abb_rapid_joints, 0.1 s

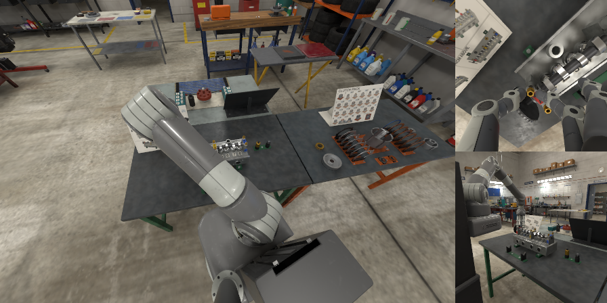R joints -34 49 -32 91 17 57 125, 651 123 206, 0 0 -100, -87 -49 0, 18, tips 0 -22 177, 30 98 175, 0 19 178, -30 101 174. Torso joints 901. Base. Head -26 55. Camera 5 125 959, 52 -26 -82, -44 -90 0
MoveAbsJ [-33.9,49.1,-31.8,91.0,16.5,57.3,125.0], vmax, fine, tool0;
g_MoveTo 17.9;
Set_thumb [0.0,-22.3,176.6];
Set_index [30.3,97.8,174.6];
Set_middle [0.0,18.9,178.0];
Set_ring [-30.3,100.8,173.9];
Set_torso [900.9];
Set_base [0.0,0.0,0.0];
Set_head [-26.3,54.8];

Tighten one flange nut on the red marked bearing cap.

MoveAbsJ [-29.6,47.4,-25.4,90.8,10.6,55.5,104.3], vmax, fine, tool0;
g_MoveTo 19.0;
Set_thumb [0.0,-22.7,175.6];
Set_index [30.3,114.8,164.6];
Set_middle [0.0,19.6,177.9];
Set_ring [-30.3,116.8,163.9];
Set_head [-26.2,54.9];
